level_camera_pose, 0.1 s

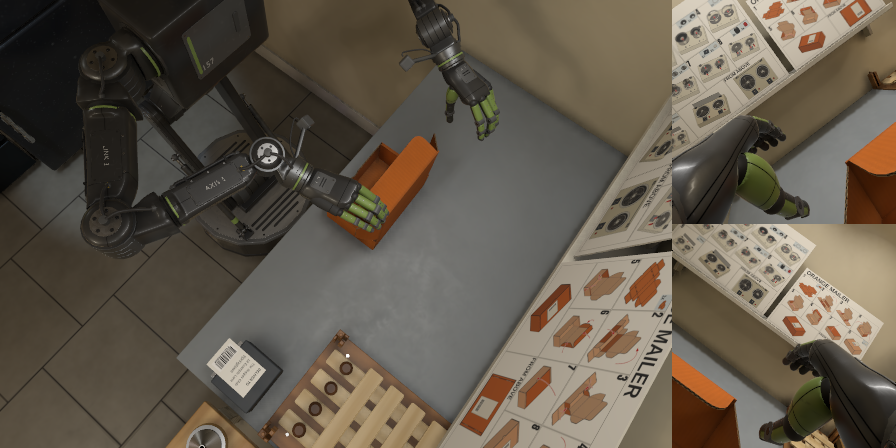R 80 874 325, 56 80 -23, 71 -60 -37, 83, tips 15 -2 124, 21 96 125, 4 96 125, -12 97 121, -28 97 106. L 322 915 548, 22 88 -41, -57 46 68, 84, tips 15 3 125, 21 -96 126, 4 -96 125, -13 -97 122, -27 -94 107. Base. Camera 1982, 3 95 32, 100 -3 0
R520719331556580477571440463083t500500500i500500500m500500500r500500500l500500500 L581729387522588459443546568084t500500500i500500500m500500500r500500500l500500500 B500500500

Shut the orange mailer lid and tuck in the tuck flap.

R526723319547587485578451460083 L580741386523588459443547568084l499497498
